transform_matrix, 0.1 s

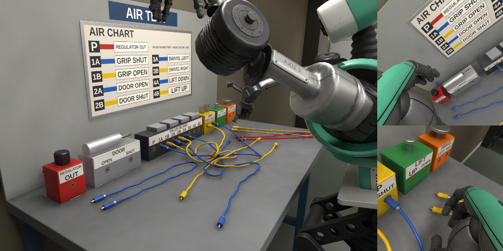R 573 -346 71, 36 10 -93, 26 -97 -1, 21, tips 17 22 107, 17 72 108, 7 43 74, -10 40 66, -22 39 60. L 470 238 487, 0 0 -100, -100 0 0, 96, tips 15 12 123, 21 -106 124, 4 -106 125, -13 -107 122, -28 -104 102. Base. Camera 37 841 404, 54 -80 -27, -83 -56 0
right matrix: 0.897 0.262 0.357 0.573 0.241 -0.965 0.104 -0.346 0.372 -0.008 -0.928 0.071; gripper: 0.021; thumb: 0.017 0.022 0.107; index: 0.017 0.072 0.108; middle: 0.007 0.043 0.074; ring: -0.010 0.040 0.066; little: -0.022 0.039 0.060
left matrix: -0.001 -1.000 -0.003 0.470 -1.000 0.001 0.001 0.238 -0.001 0.003 -1.000 0.487; gripper: 0.096; thumb: 0.015 0.012 0.123; index: 0.021 -0.106 0.124; middle: 0.004 -0.106 0.125; ring: -0.013 -0.107 0.122; little: -0.028 -0.104 0.102
base: 0.000 0.000 0.000

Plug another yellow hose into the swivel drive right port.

right matrix: 0.897 0.262 0.357 0.573 0.241 -0.965 0.104 -0.345 0.371 -0.007 -0.928 0.071; thumb: 0.016 0.021 0.107; index: 0.016 0.072 0.108; middle: 0.007 0.044 0.074; ring: -0.010 0.040 0.065
left matrix: 0.000 -1.000 -0.003 0.470 -1.000 0.000 0.000 0.239 0.000 0.003 -1.000 0.487
base: -0.001 -0.040 -0.002
